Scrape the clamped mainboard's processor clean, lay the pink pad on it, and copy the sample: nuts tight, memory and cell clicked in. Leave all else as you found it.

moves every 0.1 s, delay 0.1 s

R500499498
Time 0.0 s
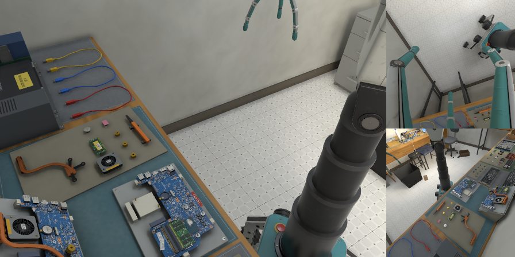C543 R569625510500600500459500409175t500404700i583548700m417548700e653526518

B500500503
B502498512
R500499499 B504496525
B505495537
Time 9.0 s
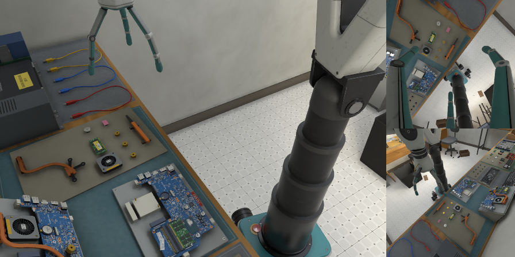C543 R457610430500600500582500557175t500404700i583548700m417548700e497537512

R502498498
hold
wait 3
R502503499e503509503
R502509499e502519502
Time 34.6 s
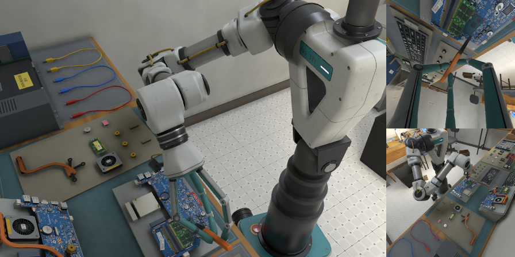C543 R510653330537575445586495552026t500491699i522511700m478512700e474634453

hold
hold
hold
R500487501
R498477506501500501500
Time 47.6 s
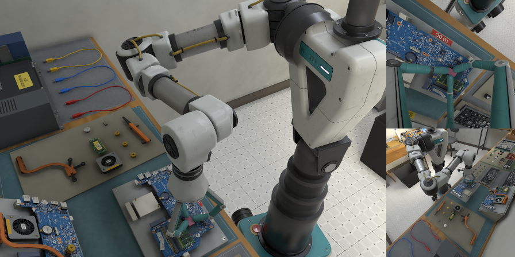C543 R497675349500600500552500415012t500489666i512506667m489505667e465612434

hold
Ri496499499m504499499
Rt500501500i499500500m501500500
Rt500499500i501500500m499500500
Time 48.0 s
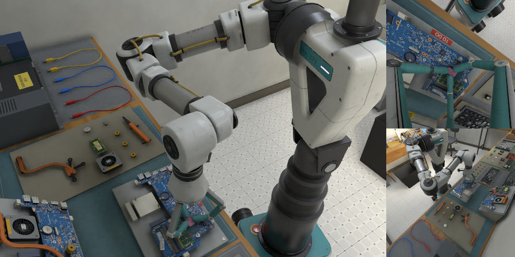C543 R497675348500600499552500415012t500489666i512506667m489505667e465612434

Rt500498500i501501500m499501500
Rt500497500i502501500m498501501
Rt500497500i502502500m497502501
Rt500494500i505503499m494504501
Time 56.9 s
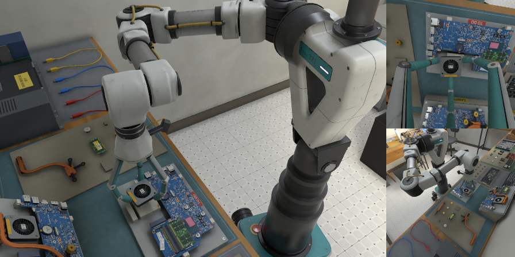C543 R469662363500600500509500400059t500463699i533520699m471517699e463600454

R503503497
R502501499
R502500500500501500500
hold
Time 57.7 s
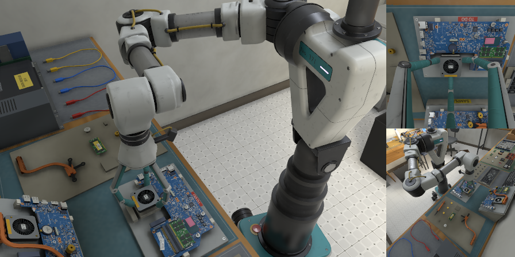C543 R470664362500600500500500400059t500463699i533520699m471517699e463601453

R501513500
R500511500
hold
hold
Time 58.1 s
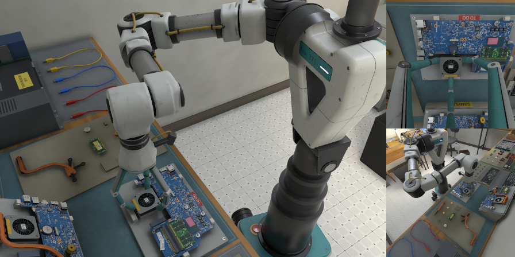C543 R470668362501600499500499400059t500463699i533520699m472517699e464604454

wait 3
Rt500508499i489492498m509495498
Rt500501500i500500501m500500501
Rt500499500i501500500m499500500
Rt500498500i501501500m499501500
Rt500498500i501501500m498501500
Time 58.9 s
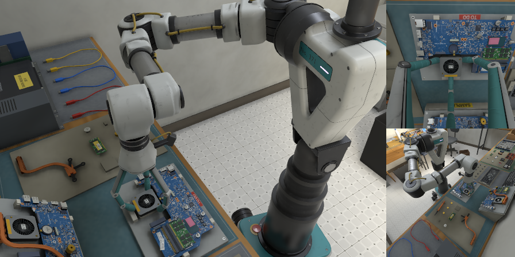C543 R470669362501600499500499400063t500461699i535521700m470518699e464604454

Ri501501500
R504495499
R508489498m499501500
R514486496i500499500m498501500
R521490494501500501500t500501500
R521495494
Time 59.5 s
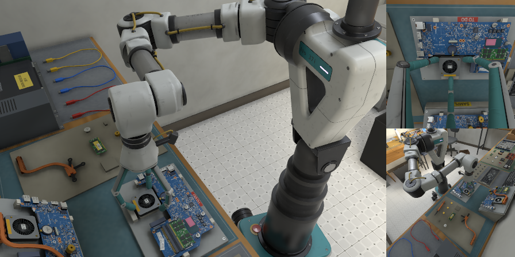C543 R472666362501600499500499400067t500459699i536522700m468519699e463603453

Rm498501500
Rt500499500
hold
Rm499500500
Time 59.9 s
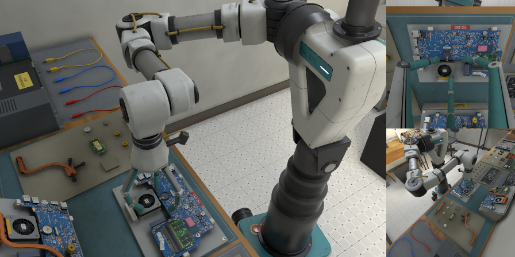C543 R477665360500600500500500400068t500460699i536521700m466520699e463603450

Rm499500500
Rt500512500i489494499m511493500
Rt500514502i484491501m514491502
Rt500514502i485491501m514491502
Rt500515501i485491501m515491501
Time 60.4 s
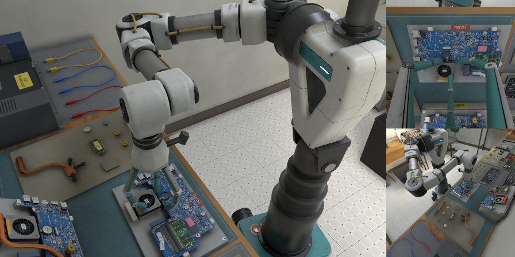C543 R477665360500600500500500400044t500471700i524514700m476514700e463603450

Rt500518499i484490499m516491499
Rt500517498m513493498
Rt500510499
hold
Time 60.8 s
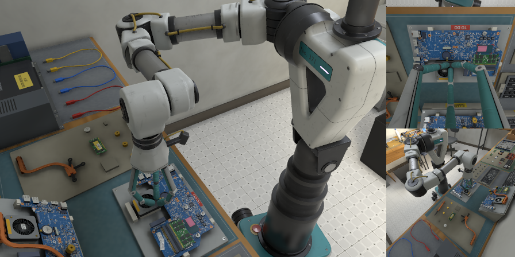C543 R477665360500600500500500400004t500492700i507504700m493504700e463603450

Ri499500500
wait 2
R501503500
R502506500e501501501
R502509500e501502501
R501512500501500500500
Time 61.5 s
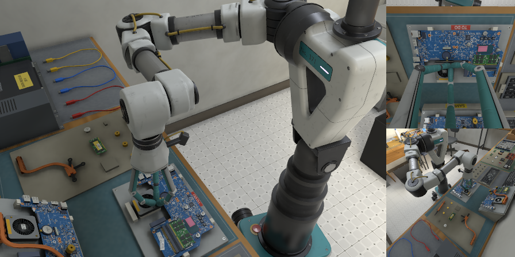C543 R477666360500600500500500400001t500493700i506503699m494504699e463603451

R501515500m501499500
R501518500t500501500i499499501m502499501
R501518500i498499502m502498501
Rm503499501
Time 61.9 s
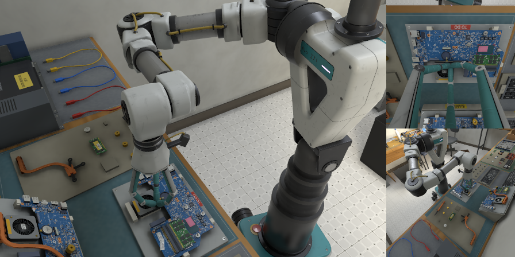C543 R477667360499600499500500400001t500493699i506503698m494503699e463603450

Rt500502500i497500503
hold
hold
hold
hold
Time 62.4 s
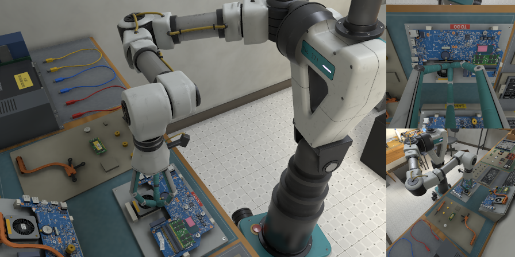C543 R477667360499600499500499400000t500493699i506502699m495502699e463603450

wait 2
R501508501501500500500t500501500i500501500m500501500
R500497500t500499500i500500501m500500501
R494485502500499500500i501500500m499500500
R485475506500497500500t500498500i502501500m498501500
R466475514500493501500t500498500m497501500
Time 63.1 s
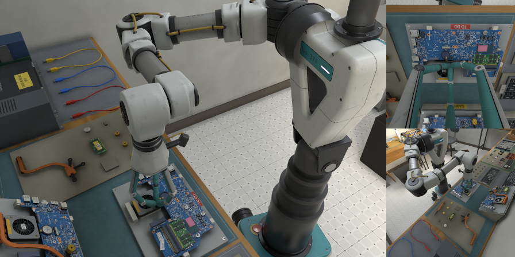C543 R476666360500600500501500400002t500492699i507502699m495502700e463602450

R448484522500490501500t500492500i507505500m492505500
R432493528500488500500m492505500
R426498530500486500500i505504501
R424499531500486500500m498502500
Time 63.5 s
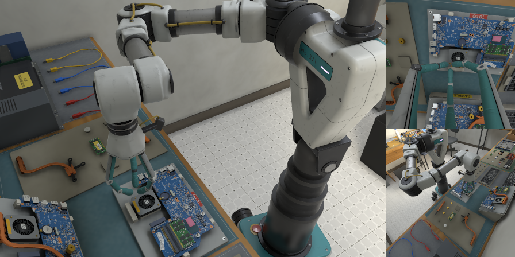C543 R461660366500600500510500401016t500485699i512506699m488506700e463598457

R424499531500485501500e503494517
R424499531501486501500i500501500e502493511
R424499531501486501500e500492504
R424499531501486501500
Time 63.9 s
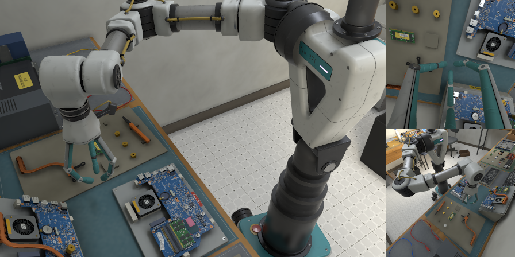C543 R436660376500600499526499403020t500484699i514508700m486508700e464596463

R424499531500485501500
R426500530500486501500
R431502527500487501500
R449509520501490501500
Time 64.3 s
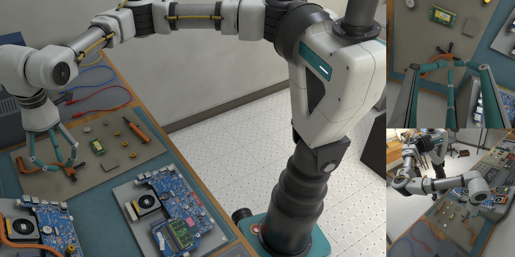C543 R410660386501600500541499409020t500484699i514508699m486508700e464595461

R469515513
R487514506
R496508502500498502500
hold
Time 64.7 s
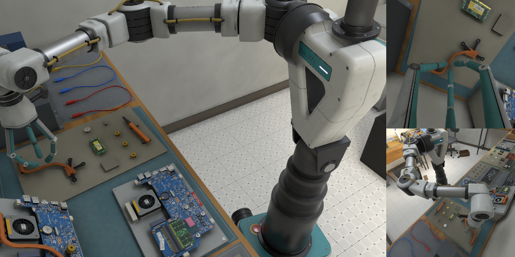C543 R397664392501600500549500413020t500484699i514508699m486508700e463595456

hold
R501500499500500500500
hold
R502499499
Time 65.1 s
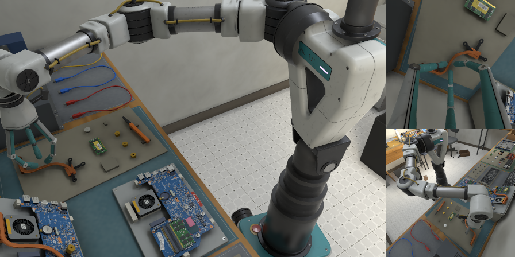C543 R396665392500600500550500413020t500484699i514508699m486508700e463596456

hold
hold
hold
R501509499
R501518499e501507497
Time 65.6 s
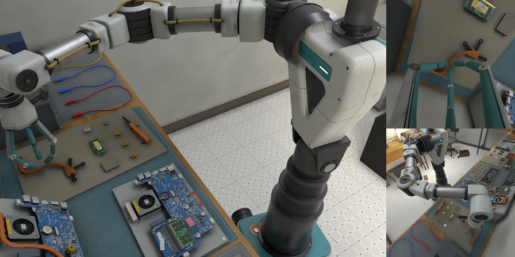C543 R396665392500600500550500413020t500484699i514508699m486508700e463596456

R502523499
R501518499
R502511499
hold
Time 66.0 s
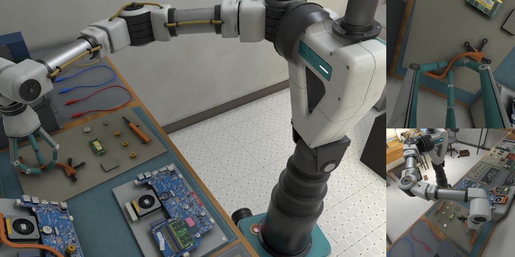C543 R396670392500600500550500413020t500484699i514508699m486508700e463598456

hold
hold
R501497500
R501495500
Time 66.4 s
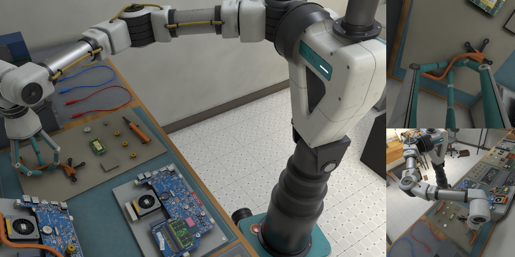C543 R396672392500600500550500413020t500484699i514508699m486508699e463599456

hold
R501495499
hold
hold
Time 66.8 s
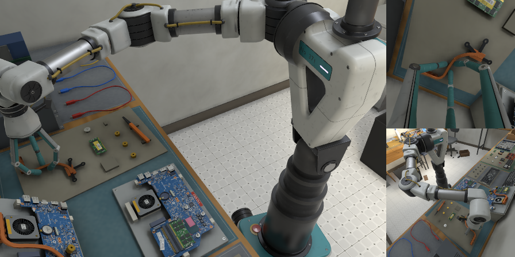C543 R396671392500600500550500413020t500484699i514508699m486508700e463598456

hold
Rt500504501
hold
Rt500505501
Rt500507499
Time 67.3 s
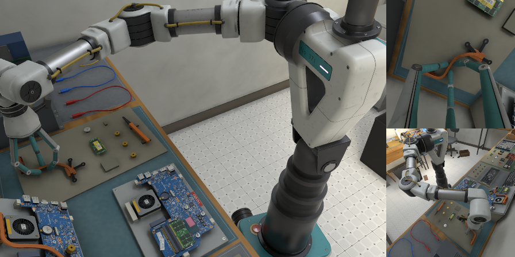C543 R396671392500600500550500413018t500487700i514508699m486508700e463598456

Rt500508499
Rt500509498
Rt500509497
Rt500510497
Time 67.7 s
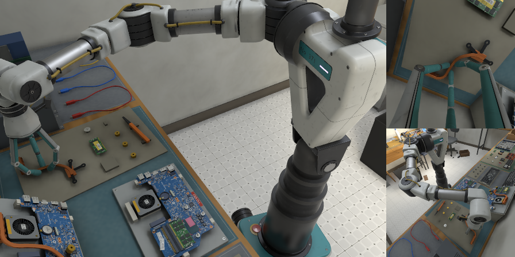C543 R396671392500600500550500413016t500492700i514510700m486510700e463598456

Rt500510496
hold
hold
R502490500
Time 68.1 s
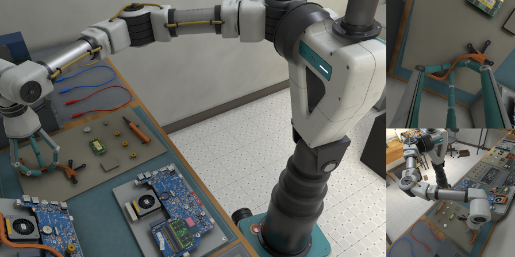C543 R396671392500600500550500413016t500494699i514512700m486512700e463598456

R503480499
R510471495
R520469490
R536476482500501500500
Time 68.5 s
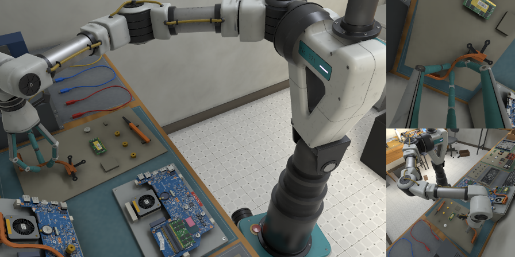C543 R398666391500600500550500413016t500495699i514512700m486512700e463597456

R551485476e502497513
R561494471500502500500e502501512
R565497469e502503509
R567499468500502499500e501505504
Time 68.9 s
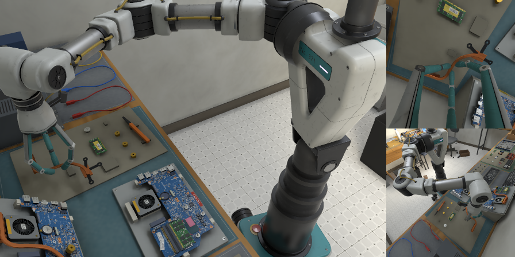C543 R413661383499600500548500413016t500495699i514512700m486512700e464595460

R567499469e501505501
R567499469499502499500
R566499468
R566499468499502499500
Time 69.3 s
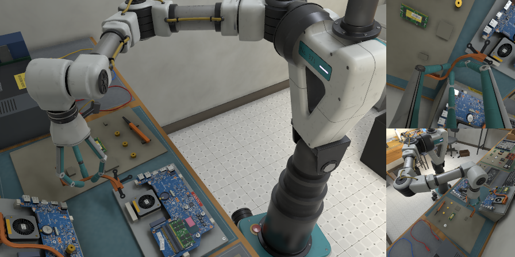C543 R435661373499600500547500412016t500495699i514512700m486512700e464596461

R566499468
R566499468
R566499468500502499500
R565499469e497503472
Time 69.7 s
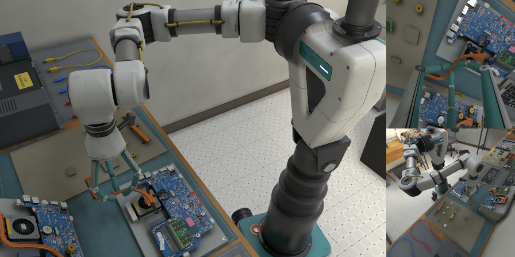C543 R456661363500600499545499411016t500495699i514512700m486512700e463598455

R562500470500502499500e498502471
R549504477
R533508484
R518508492
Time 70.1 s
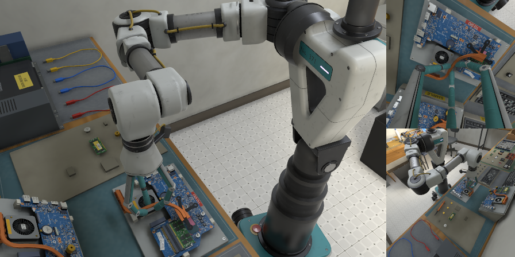C543 R475662354500600499543499410016t500495699i514512700m486512700e462599445

R509505496
hold
hold
hold
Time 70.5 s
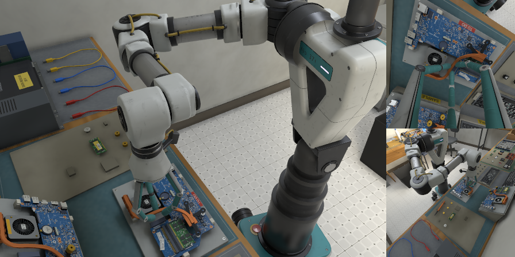C543 R478664352501600499543499410016t500495699i514512700m486512700e463601443

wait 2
R501502501497500500500
R501504502495501500500
R501505502495501499500
R501505501
R502505499
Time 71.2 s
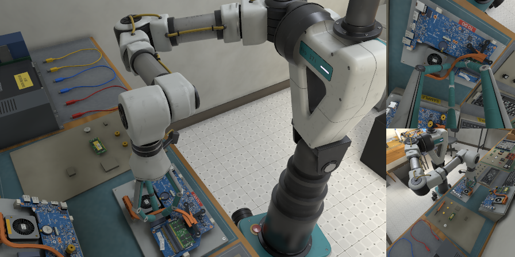C543 R478665353501600495543495410016t500495699i514512700m486512700e463602446

R502505499
hold
hold
R501500499500500501500t500498501
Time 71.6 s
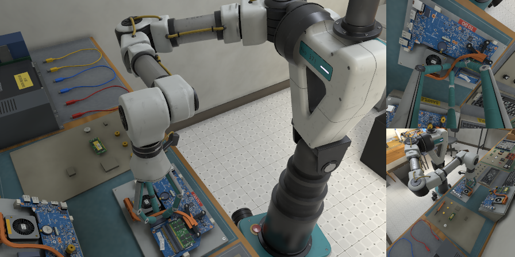C543 R478667353502600494543494410016t500495699i514512700m486512700e463604447

Rt500497501
Rt500497501
Rt500501500m500498500
Rt500495500i506504500m494504500
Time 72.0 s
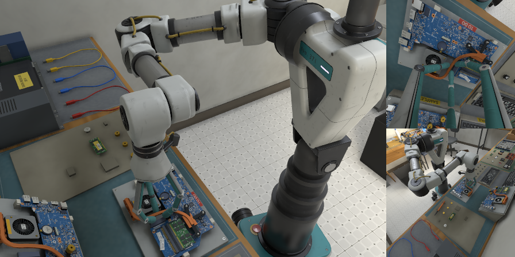C543 R478667352501600493543494410017t500491700i514511700m486510700e463604447

Rt500497499i505504500m495504500
Rt500497498i505504499m496504499
Rt500499500i504503500m495504500
Ri502501500m494504500
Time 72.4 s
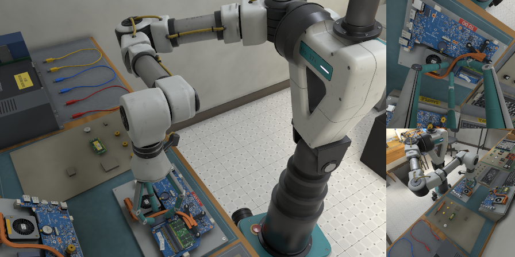C543 R478667353501600494543494410027t500487699i519515699m482514699e463604447

Ri500500501m497501501
Rt500500501m499499502
Rm502497502
Rm503496501
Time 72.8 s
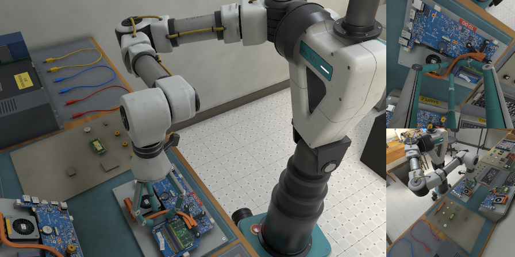C543 R478667353501600494543494410031t500487700i520515700m478516700e463604447

Rm504495500
Rm505494499
Rm504496498
Rm502499498
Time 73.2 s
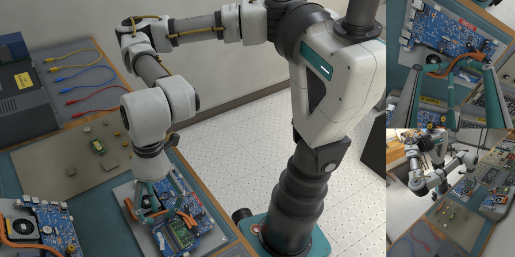C543 R478667352501600493543494410027t500487701i520515700m481512701e463604447

R501500500m499503499
Rm496506500
Rt500499499m496504501
Rm498501501
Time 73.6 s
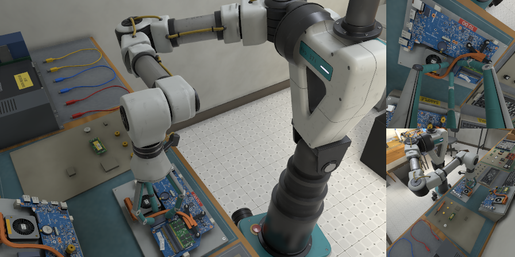C543 R478667353501600494543494410027t500487701i520515700m482513699e463604447

R501500500t500498499
Rt500499500m499498502
Rt500500501m498498502
Rm498497502
Rm497496501
Rm497496500
R500499500m496497500
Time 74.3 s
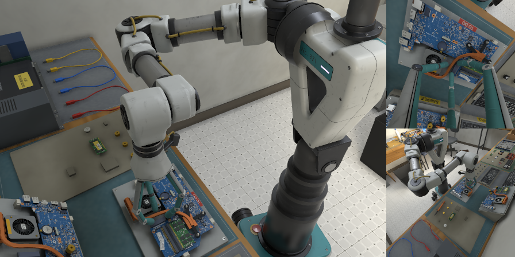C543 R478667353501600493543493410029t500487701i520515700m481514701e463604447

R499489503501499500500m496499499
R497478510501498500500m497502499
R489477529501496500500m500504499
R481484549501493501500t500501500i501499500m501502500
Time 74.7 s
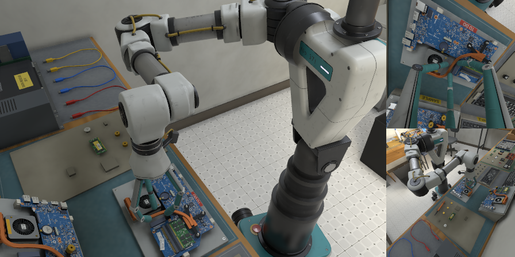C543 R478666353501600494543494410030t500487701i520515700m477511700e463602448

R474493565502491501500t500502499i502499500
R471497572503490501500i503499500m500499500
R470499574503490501500
R470499574503490501500
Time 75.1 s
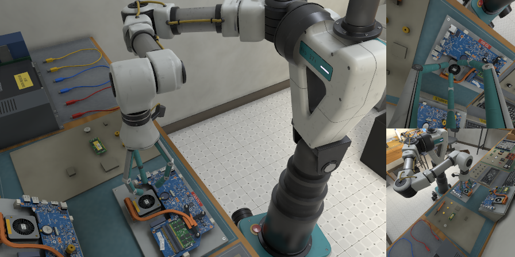C543 R470661372501600495551496414029t500489700i522514700m478514700e465600467

R471501572503490501500e526491562
R474504566504490501500
R481511549
R489516529502496500500
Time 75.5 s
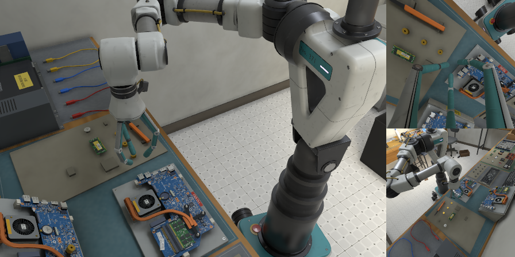C543 R460661397500600498561499421030t500489700i523514700m478514699e473597488

R495514513
hold
R500502501
hold
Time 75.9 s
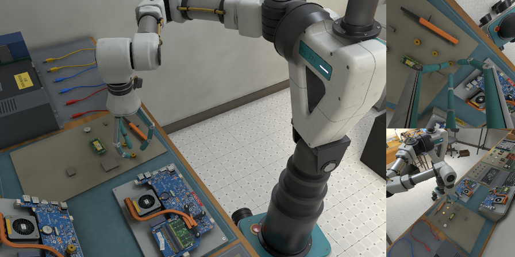C543 R456666404500600500564500423030t500489700i523514700m478514699e477599493

hold
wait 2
R501508498t500493500i493495500m507496500
R502515498
R502519498t500494500
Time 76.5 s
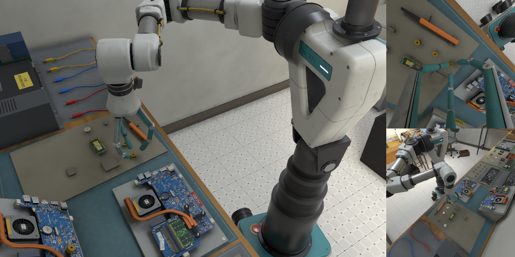C543 R456666405500600500564500423030t500489700i523514700m478514699e477599494

R501515499
R501509499m500499500
hold
hold
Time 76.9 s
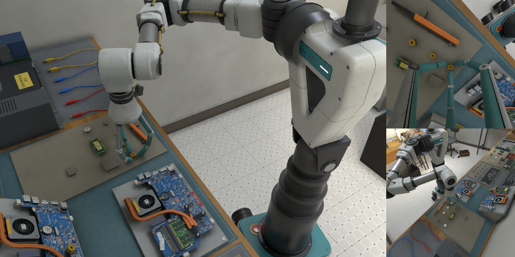C543 R456672404500600500564500423024t500482700i516509700m484510699e477602493

hold
Rt500505500i495498500m504498500
hold
Rt500505500m504498500
R501501499500500501500t500505500i494497500m504498500
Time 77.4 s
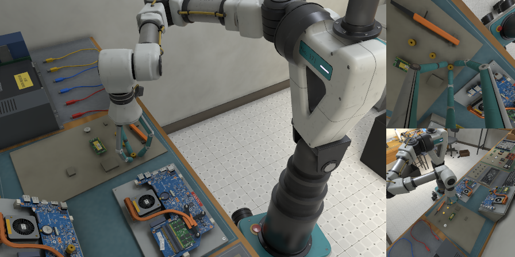C543 R457672404500600500564500423019t500485700i515508700m487508699e477602493

Rt500505500m504498500
Rt500505500m504497500
R500501500t500502500i493497499m504497500
Rt500503499i493497498m504498499
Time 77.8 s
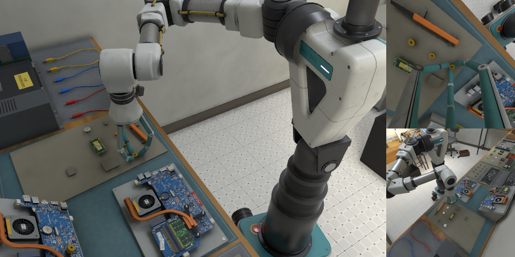C543 R457672404500600500564500423013t500490700i515508701m490506700e477602493

Rt500507497i488494496m509495496
Rt500511495i483490493m513493493
R501495499m513492494
R501485499
